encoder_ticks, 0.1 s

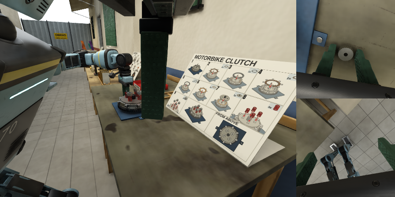R joints 159 65 -91 111 -61 114 -107, 398 -338 253, 0 0 -100, -35 -94 0, 110. L joints 118 78 -84 117 90 -92 -123, 433 401 16, -1 0 -100, -31 95 0, 34. Torso joints 335. Base. Camera 389 -398 307, 21 91 -36, 98 -22 1
3862,2783,1018,3310,1351,3350,834,110,3385,2933,1095,3375,3076,999,649,34,335,0,0,2048

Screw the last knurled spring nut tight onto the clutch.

3863,2782,1018,3310,1351,3350,834,110,3385,2933,1095,3375,3076,998,649,10,335,0,0,2048
